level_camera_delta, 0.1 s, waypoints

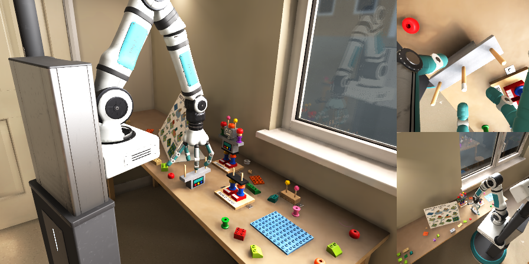R -6 505 993, 0 100 0, 66 0 -76, 74, tips 0 -46 147, 112 -36 129, 26 36 147, -26 36 147, -110 -36 132. Base. Camera 619, 0 35 94, 100 -1 0

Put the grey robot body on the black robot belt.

R502532502500499500488t500507500i501500500m496494500r504495500l497499497 B500500500
